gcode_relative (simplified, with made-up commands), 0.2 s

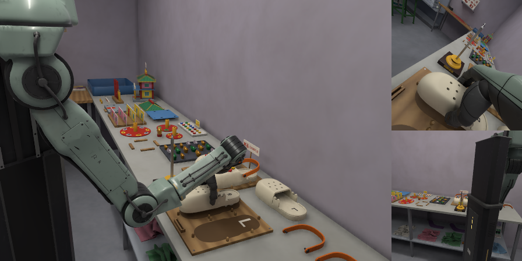R 174 525 74, 0 1 -100, -87 49 0, 73, tips 19 12 149, 27 103 150, 5 103 150, -16 102 145. Base. Camera 689 -320 667, -53 78 -33, 82 57 4

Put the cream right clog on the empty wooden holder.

G91 G1 X2.3 Y0.3 Z-1.1 A0.0 B0.0 C0.3 S57.9
